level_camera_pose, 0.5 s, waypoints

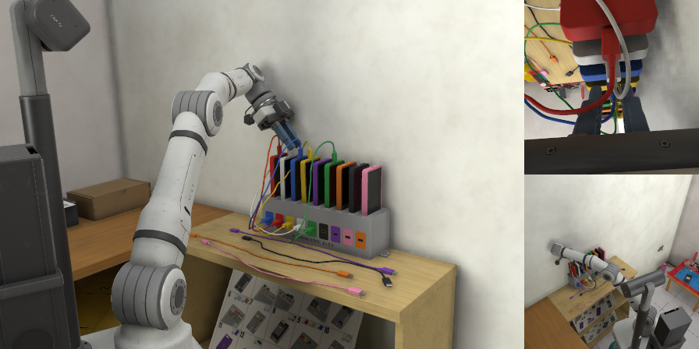R 75 276 1459, 52 77 -36, 62 -5 78, 19. Camera 532, -1 24 97, 100 4 0
R519569615552577464562495578019

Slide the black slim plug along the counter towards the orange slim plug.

R496557619552577464562495578019
